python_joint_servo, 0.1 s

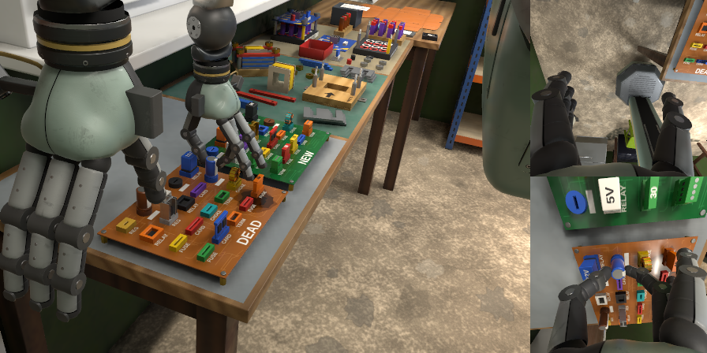R joints 99 31 -117 100 -68 5 -20, 513 -168 46, -3 0 -100, -100 3 3, 16, tips 0 -18 144, 23 86 142, 0 15 146, -23 82 144. L joints 135 55 -125 133 -76 20 -107, 399 269 216, 0 0 -100, 0 -100 0, 126, tips 0 76 145, 23 -74 147, 0 -74 147, -23 -74 147. Torso joints 656. Base. Camera 179 535 471, 27 -82 -51, -93 -36 8
right.servo_j([1.721, 0.544, -2.035, 1.748, -1.179, 0.089, -0.358])
right.gripper.move(0.016)
right.move_thumb(0.000, -0.018, 0.144)
right.move_index(0.023, 0.086, 0.142)
right.move_middle(0.000, 0.015, 0.146)
right.move_ring(-0.023, 0.082, 0.144)
left.servo_j([2.360, 0.958, -2.186, 2.321, -1.324, 0.351, -1.871])
left.gripper.move(0.126)
left.move_thumb(0.000, 0.076, 0.145)
left.move_index(0.023, -0.074, 0.147)
left.move_middle(0.000, -0.074, 0.147)
left.move_ring(-0.023, -0.074, 0.147)
torso.move(0.656)
base.move(0.000, 0.000, 0.000)

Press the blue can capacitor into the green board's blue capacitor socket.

right.servo_j([1.723, 0.544, -2.034, 1.749, -1.180, 0.089, -0.356])
right.gripper.move(0.001)
right.move_thumb(0.000, -0.002, 0.138)
right.move_index(0.023, 0.084, 0.142)
right.move_middle(0.000, -0.007, 0.136)
right.move_ring(-0.023, 0.080, 0.145)
